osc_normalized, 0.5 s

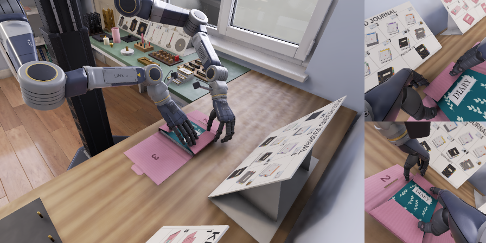R 479 117 784, -11 7 -99, 98 16 -10, 96, tips 13 24 124, 25 135 106, 4 140 114, -17 136 106, -36 119 90. L 590 224 771, 3 -26 -97, -94 32 -11, 58, tips 16 -5 124, 25 -70 129, 4 -86 125, -12 -87 121, -27 -89 109. Base. Camera 899 -300 1324, -52 56 -64, 70 71 5

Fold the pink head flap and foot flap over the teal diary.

[0.000, 0.000, 0.000, 0.000, 0.000, 0.000, -1.00, 0.000, 0.000, 0.000, 0.000, 0.000, 0.000, -0.005, 0.045, -0.035, 0.000, 0.000, 0.000, 0.000, 0.000, 0.000, -0.042, 0.018, 0.002, -0.013, -0.041, 0.007, 0.42, 0.014, -0.075, -0.003, -0.018, 0.060, -0.019, 0.000, 0.104, 0.001, 0.000, 0.105, 0.001, -0.001, 0.098, -0.001, 0.000, 0.000, 0.000]
